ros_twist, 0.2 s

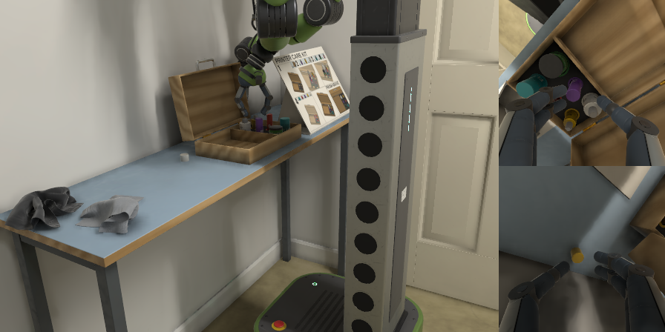R 526 -259 57, 0 24 -97, -56 81 20, 35, tips 0 -27 145, 12 26 146, -12 26 147. L 339 -64 110, -2 -3 -100, 72 69 -3, 44, tips 0 31 145, 12 -30 146, -12 -30 147. Base. Camera -477 1200 443, 53 -78 -33, -84 -54 -4

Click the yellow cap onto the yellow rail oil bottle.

right_twist: {linear: {x: 0.000, y: 0.000, z: 0.000}, angular: {x: 0.00, y: 0.00, z: 0.00}}
right_gripper: {position: 0.035}
right_thumb: {thumb_x: 0.000, thumb_y: 0.000, thumb_z: 0.000}
right_index: {index_x: 0.000, index_y: 0.000, index_z: 0.000}
right_middle: {middle_x: 0.000, middle_y: 0.000, middle_z: 0.000}
left_twist: {linear: {x: 0.046, y: 0.190, z: 0.001}, angular: {x: 0.00, y: -0.04, z: -0.18}}
left_gripper: {position: 0.044}
left_thumb: {thumb_x: 0.000, thumb_y: 0.000, thumb_z: 0.000}
left_index: {index_x: 0.000, index_y: 0.000, index_z: 0.000}
left_middle: {middle_x: 0.000, middle_y: 0.000, middle_z: 0.000}
cmd_vel: {linear: {x: 0.000, y: 0.000}, angular: {z: 0.00}}
